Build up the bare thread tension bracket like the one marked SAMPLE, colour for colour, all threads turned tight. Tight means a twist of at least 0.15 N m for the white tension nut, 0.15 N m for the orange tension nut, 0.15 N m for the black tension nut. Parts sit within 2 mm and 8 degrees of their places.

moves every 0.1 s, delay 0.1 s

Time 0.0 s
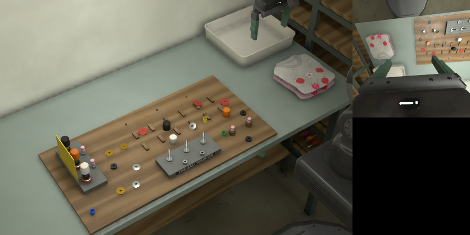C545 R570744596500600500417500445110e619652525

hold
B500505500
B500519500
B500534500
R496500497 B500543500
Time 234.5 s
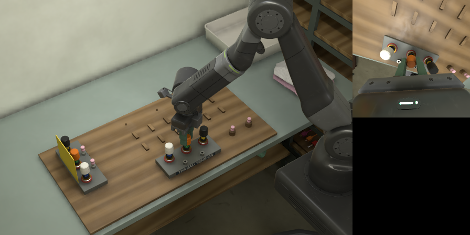C545 R506805538500600500566500575025e553670514

R501500500500555500500
R501500500500555500500
R501500500500555500500
R501500500500555500500
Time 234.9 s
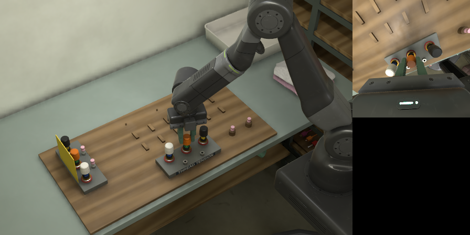C545 R506806538500600500600500491025e552670514

R501499500500556500500
R501499500500556500500
R501500500500555500500
R501500500500555500500
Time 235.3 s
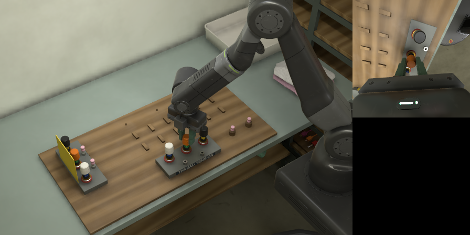C545 R506806538500600500559500420025e552670514

R501500500500555500500
R501500500500555500500
R501499500500555500500
R501499500501555500500
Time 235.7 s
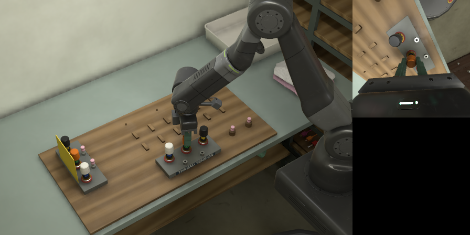C545 R506806538500600500491500400025e553670514

R501499500501556500500
R501500500501556500500
R501500500501555500500
R501499500500555500500
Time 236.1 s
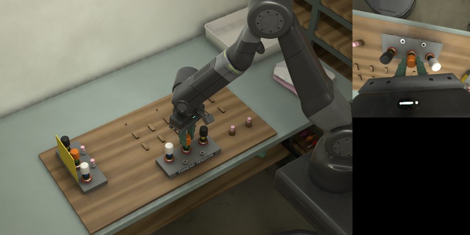C545 R506806538500600500420500441025e553670514

R501499501500555500500
R501499501500555500500
R501499501500555500500
R501499500500555499500
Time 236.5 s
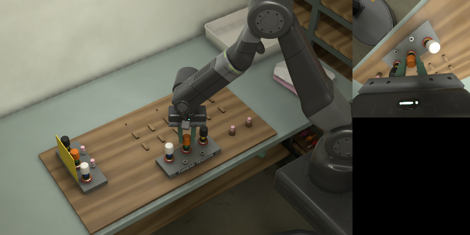C545 R506806538499600500402500520025e553670514

R501499500500555499500
R501499500500555500500
R501499500500555500500
R501500500500555500500
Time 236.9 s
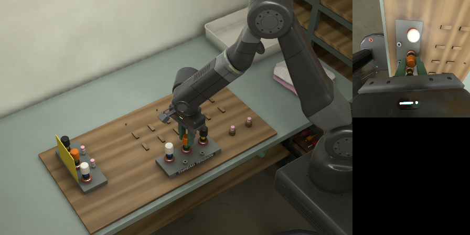C545 R506806538500600500457500590025e553670514

R502500500500551500500
R502500500500533500500
hold
hold
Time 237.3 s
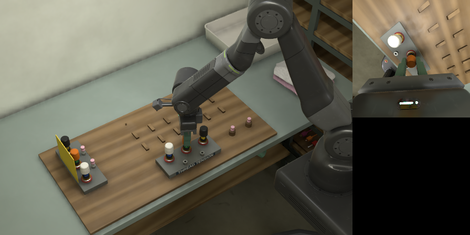C545 R506806538500600500493500600025e553670514

R501499500500502500500
hold
hold
R501499500500501500510
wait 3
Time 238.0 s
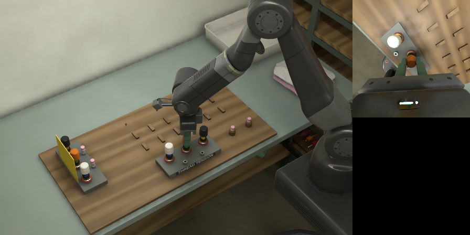C545 R506806538500600500494500600025e552670514

hold
hold
hold
hold
R502488500
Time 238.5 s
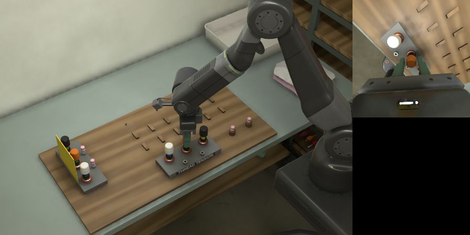C545 R506805538500600500495500600035e552670514

R503476501500499500500
R507468504500495500500
R513468507500491500490
R524482513500487500500
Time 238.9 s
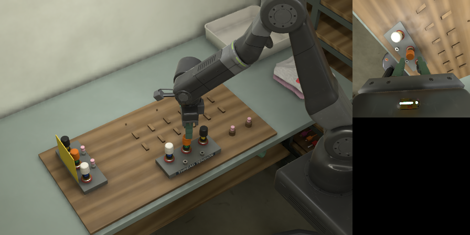C545 R509794540500600500487500599035e563664513

R532499519500484500500
R535510522500483500500
R535514521500483500500
R534515520500483500500
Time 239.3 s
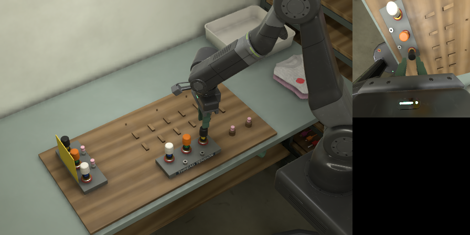C545 R525797550499600500460500592025e568662518

R534515521500483499500
R534515521500483499500
R533516520500483500500
R528515517501486500500
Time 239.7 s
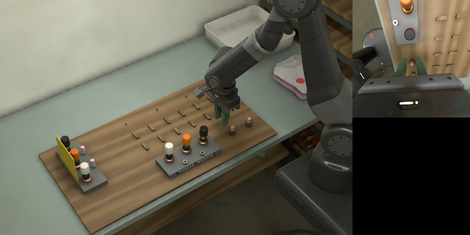C545 R539804559500600499438500579025e568664526

R522514513501489500500
R514513507500494500500
R508512504500498500500
R503508502
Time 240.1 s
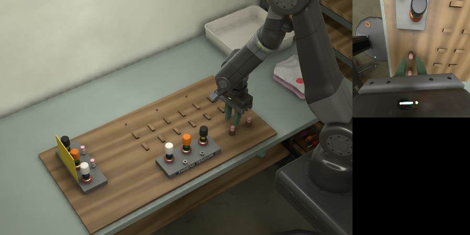C545 R544809562500600500432500574025e566666531

R501504500
hold
hold
hold
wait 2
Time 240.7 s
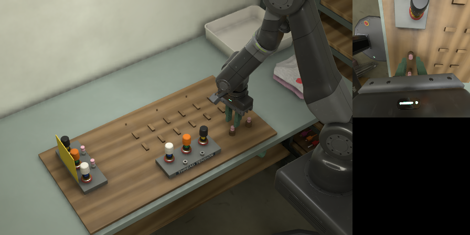C545 R544810562500600500432500574025e565667532

hold
R500500499
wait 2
R501499500
R501500500
R502507499
R502514499
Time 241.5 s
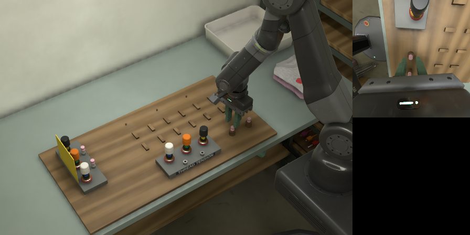C545 R544812562500600500432500574025e563668532

R502516499
R502513499
R501509500
R500505500
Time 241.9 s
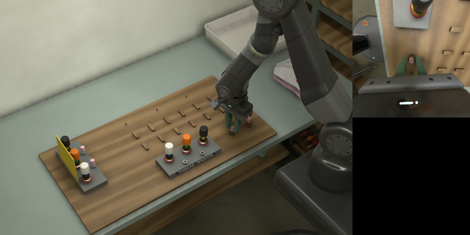C545 R544817562500600500432500574025e558671535

hold
hold
R501500500500500500484
hold
hold
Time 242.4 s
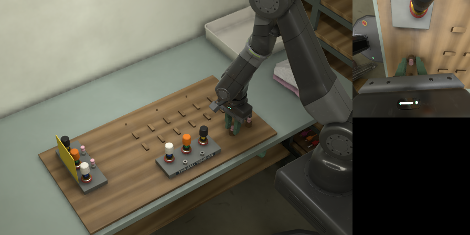C545 R544818562500600500432500574025e558672536

R501499499
hold
hold
hold
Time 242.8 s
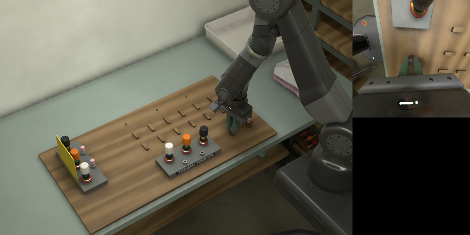C545 R544818562500600500432500574012e558672535

hold
R501488500500499500500
R500475499500497500500
R498462497500487500500
R494456493500477500500
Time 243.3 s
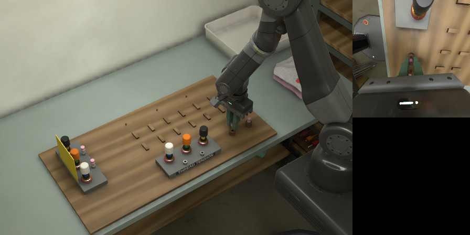C545 R543806561500600500423500563012e566666530

R487457486500473500500
R479463480500473500500
R471474474500473500500
R467484469499472500500
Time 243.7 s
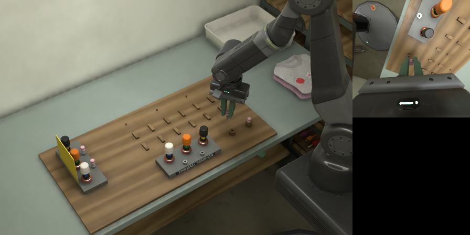C545 R533792551500600501404500527012e576659519

R465493467499472500500
R464499467500473500500
R465504467500473500500
R466509468499473500500
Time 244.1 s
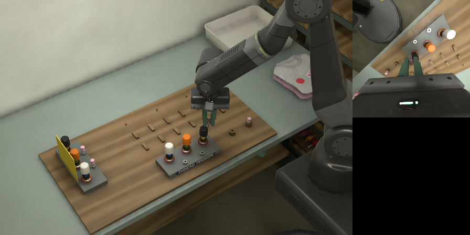C545 R519792538501600501401501490012e570660512

R467517470499473501500
R471524473499473501500
R480528481500476501500
R488528489500482501500
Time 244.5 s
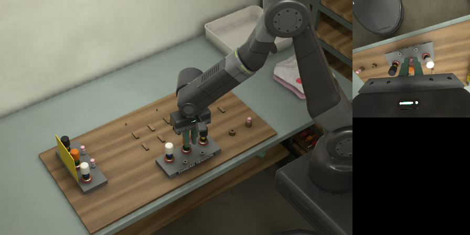C545 R506803526500600501414500449012e557667507

R495521495499490500500
R499515498
R501508500
R501503500
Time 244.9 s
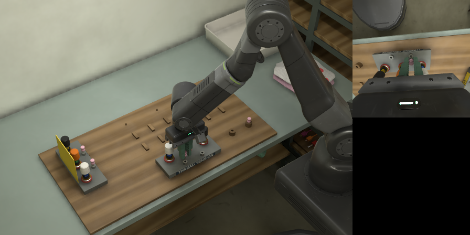C545 R505809525501600500417500444012e550671507

R501501500
hold
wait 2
R502500500
R502502499
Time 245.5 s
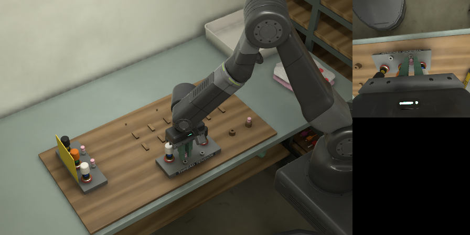C545 R505809525500600500417500444012e550672507

R501503499
R501504499
R501505500
R501505500
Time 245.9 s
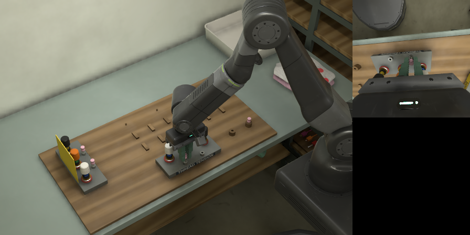C545 R505811525501600500417500444013e548673507

R501505500
R501504500
hold
hold
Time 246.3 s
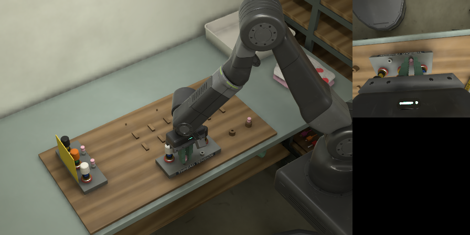C545 R505813525501600500417500444012e547674507

R501500500500500501510
R501500500500500501509
hold
hold
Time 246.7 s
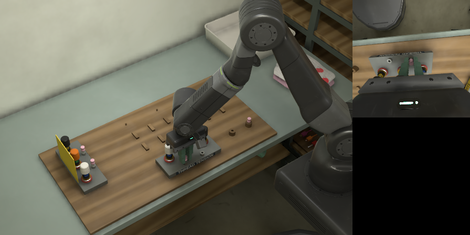C545 R505813525500600500417500444022e547674507

hold
hold
hold
hold
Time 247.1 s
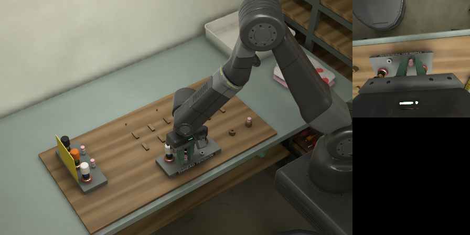C545 R505813525500600500417500444021e547674507

hold
hold
hold
hold
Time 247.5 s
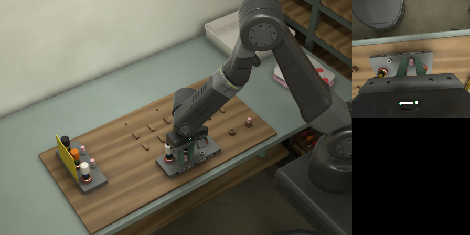C545 R505813525500600500417500444021e547674507

R501487500
R503474502500500500504
R513466510
R523466519
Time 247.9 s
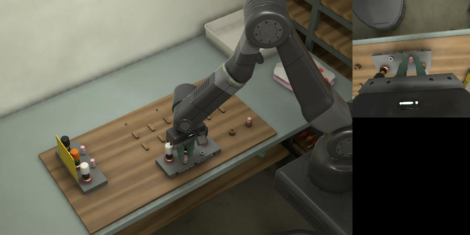C545 R506806526500600500417500444024e555668508

R532475527
R538486532
R540495534
R540500535
